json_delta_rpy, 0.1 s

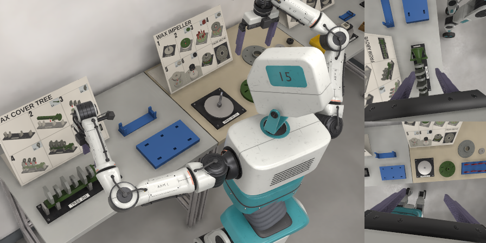R 435 -147 467, 0 0 -100, 0 -100 0, 128. L 354 559 235, 1 -1 -100, -98 -22 -1, 68. Base. Camera -619 803 1631, 54 -34 -77, -46 -89 7

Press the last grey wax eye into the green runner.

{"left": {"position": {"x": -0.5, "y": -0.2, "z": 0.4}}}
